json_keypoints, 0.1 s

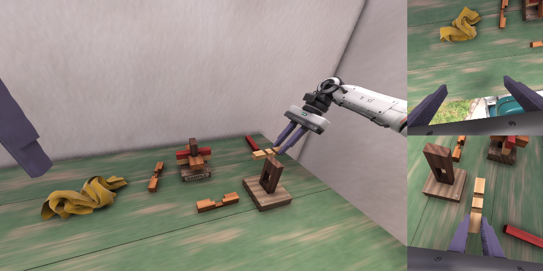R 509 -418 91, 3 50 -87, 100 6 7, 23. L 340 220 283, 0 0 -100, 0 -100 0, 128. Base. Camera 158 -23 402, 84 -22 -49, -25 -97 0
{"right": {"points": [506.1, -477.7, 194.5, 487.8, -418.9, 89.3, 530.9, -416.3, 92.1]}, "left": {"points": [340.4, 219.9, 402.8, 340.4, 145.6, 283.0, 340.2, 293.6, 282.6]}, "base": [0.0, 0.0, 0.000]}

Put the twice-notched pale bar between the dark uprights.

{"right": {"points": [457.5, -496.0, 190.2, 444.1, -437.1, 86.0, 464.2, -435.2, 86.5]}, "left": {"points": [339.9, 219.9, 402.9, 340.1, 145.7, 283.0, 339.9, 293.7, 282.8]}, "base": [-0.1, 0.0, 0.000]}
